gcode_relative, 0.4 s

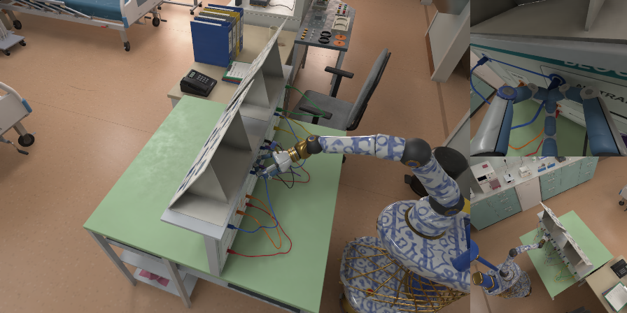R 770 178 272, 73 54 -41, 22 -76 -61, 1, tips 0 -7 133, 5 4 130, -7 8 134. Base. Camera 579 868 1185, 25 -61 -75, -93 -37 0

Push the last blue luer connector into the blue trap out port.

G91 G1 X-10.4 Y0.7 Z-0.7 A0.0 B0.3 C0.5 S4.6
M100 (middle) 0.9 -0.4 -0.6
M100 (base) 0.6 0.0 -0.1
